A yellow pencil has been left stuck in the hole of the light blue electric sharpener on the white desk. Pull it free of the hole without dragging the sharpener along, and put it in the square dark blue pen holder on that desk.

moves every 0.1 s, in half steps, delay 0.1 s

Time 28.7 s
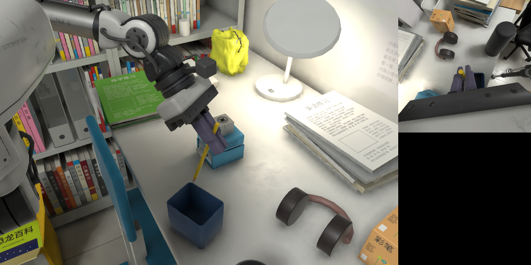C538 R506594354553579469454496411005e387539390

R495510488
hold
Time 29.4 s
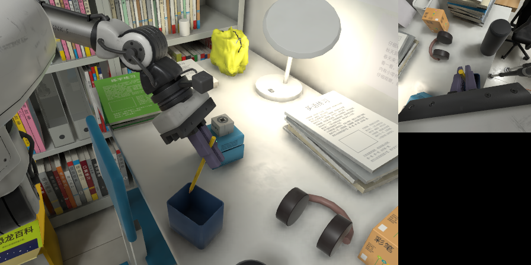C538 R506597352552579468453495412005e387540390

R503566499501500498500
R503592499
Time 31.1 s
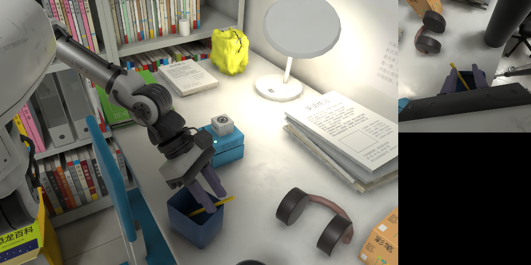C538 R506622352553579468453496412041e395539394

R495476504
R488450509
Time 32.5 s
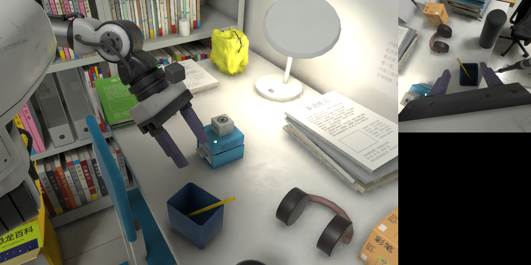C538 R495595358553579468453496412069e374546385

hold
hold
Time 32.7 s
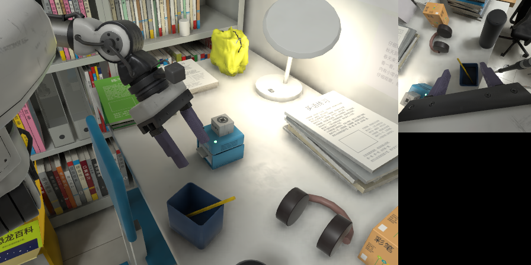C538 R495595358553579468453496412069e374546385

hold
hold
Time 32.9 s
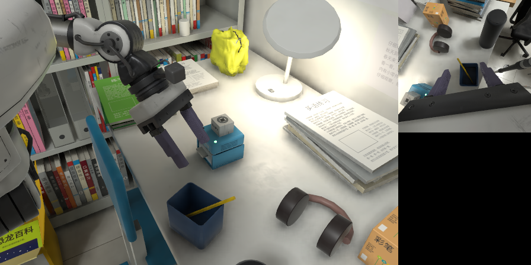C538 R495595358553579468453496412069e374546385

hold
hold
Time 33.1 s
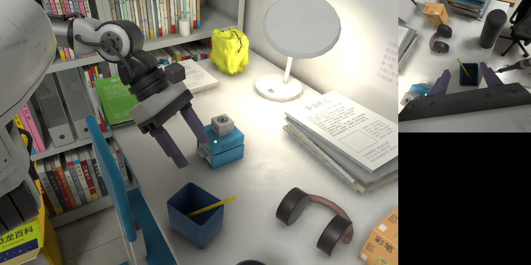C538 R495595358553579468453496412069e374546385

done
